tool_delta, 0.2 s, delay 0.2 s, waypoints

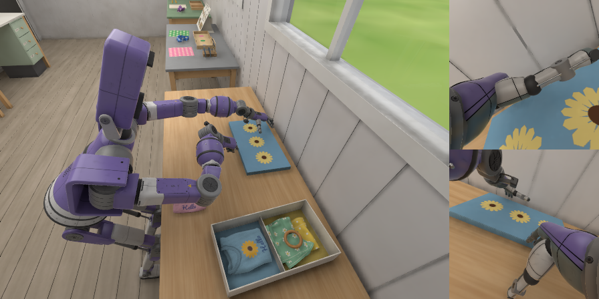R 44 795 812, -2 96 27, 99 -2 16, 71, tips 15 -12 123, 15 104 124, 6 44 74, -10 40 66. L 267 809 1016, 27 96 6, -94 27 -20, 86, tips 122 -4 33, 21 -105 124, 4 -106 125, -12 -106 122. Base. Camera 841, 3 70 71, 100 -4 0

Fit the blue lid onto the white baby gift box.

R499500504500500500499t500500500i500501500m500500500r500500500 L500501505499500501501i500500500m500501500r500501500 B500500500
